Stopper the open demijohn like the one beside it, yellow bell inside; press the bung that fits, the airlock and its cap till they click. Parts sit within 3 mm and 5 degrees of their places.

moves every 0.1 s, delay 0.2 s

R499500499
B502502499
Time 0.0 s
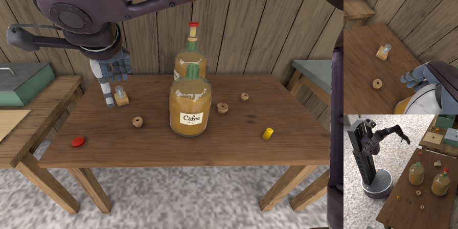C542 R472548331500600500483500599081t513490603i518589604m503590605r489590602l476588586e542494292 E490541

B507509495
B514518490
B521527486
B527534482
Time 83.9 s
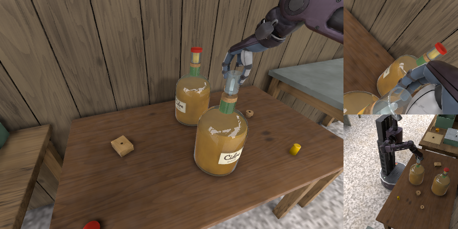C537 R547548361497600496453502588033t513516604i520562605m505561605r492536547l482535543e596524291 E487537

hold
R499501499
hold
hold
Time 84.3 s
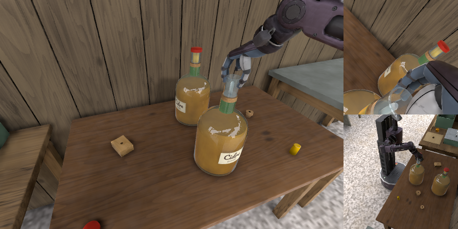C537 R547551361497600497453501588033t512516604i520562605m505561605r492536547l482535543e597524290 E487537

Rt500508499i499496499m500496499
Rt499500500i500499500m500499500
Rt500498500i500502500m500502500
Rt500496500i500504500m500504500
Rt501493500i500507500m500508500r500500501l500500501
Rt501495500m500507500r500497503l501497503
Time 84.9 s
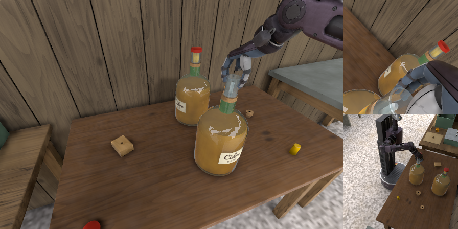C537 R547551361497600497453502588036t512514605i520563605m505562605r492536547l482535543e597525290 E487537

Rm500504500r500499505l500499503
Rr500499503l501498503
R499498499r500500502l500500504
R499494499501500500500r500500502
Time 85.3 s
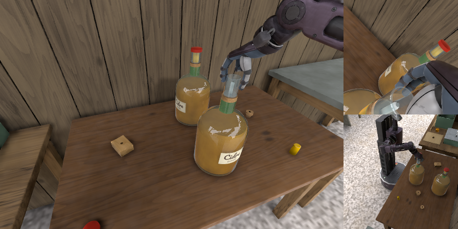C537 R547551361497600496453502588048t513509605i520570605m505570605r492534550l482533545e597525290 E487537

R499489499502500499500
R499483499502500498500r500500502l500500501
R499482499502500498500l500500501
R499486499502500498500r500500502
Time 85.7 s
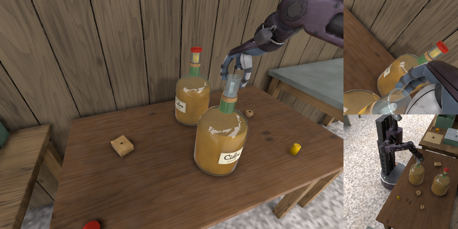C537 R547549361497600497453501588049t513508604i520570605m505570605r492534553l482533549e596524290 E487537

R499492499
Rt500501500
hold
Rt500506500i500494500m500494500
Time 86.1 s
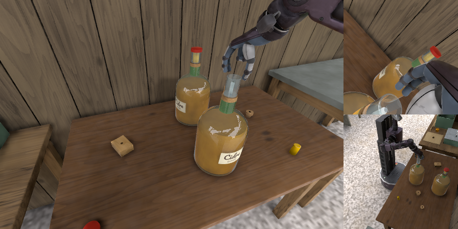C537 R547544361500600500453500588049t513508604i520570605m505570605r492534555l482533550e595522290 E487537

Rt500502500i499499500m500499500
Rt500507500i499496500m500497500r500500499
Rt500504500i500495500m500495500r499500500
Rt500504500m500495500
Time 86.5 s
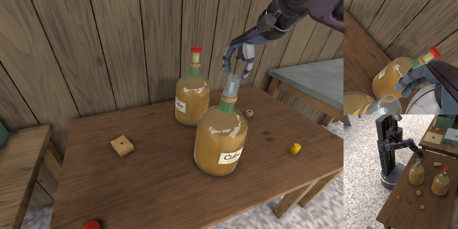C537 R547543361500600500453500588043t513512605i520567605m505567605r492534555l482533550e595522290 E487537

Rt500504500i500495500m500495500r500500501
Rt500504500i500495500m500495500
Rt500502500i500499500m500498500
Rt500506499i500496499m500497499r500500499l501500500
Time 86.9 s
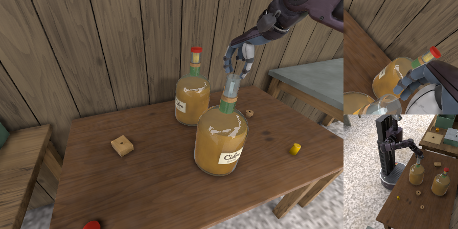C537 R547543361500600500453500588031t513517605i520561605m505561605r491534555l482533550e595522290 E487537

Rt500502500i500499500m500499500r499500500
Rt500505499i500496499m500497499r500500499
R499502499t500499500i500501500m500500501r500500501
R499505499i500501500
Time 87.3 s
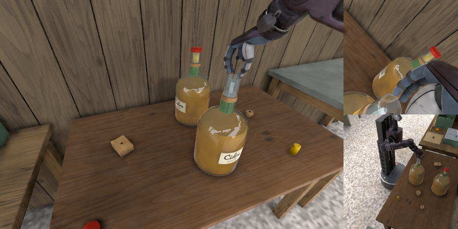C537 R547543361500600500453500588024t513521604i520558605m505558605r491534555l482533550e595522290 E487537

R499508500
R499510500
R499513499
R500516499
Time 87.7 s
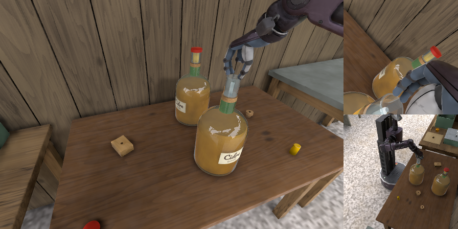C537 R547545362500600501453499588024t513521604i520558605m505557604r492534556l482533550e596522290 E487537

R500519500t500504500i500499500m500500501r500500499
R500520500t501510498i499495499m500496500r500500497l500500498
Rt502515496i499492498m500493499
hold
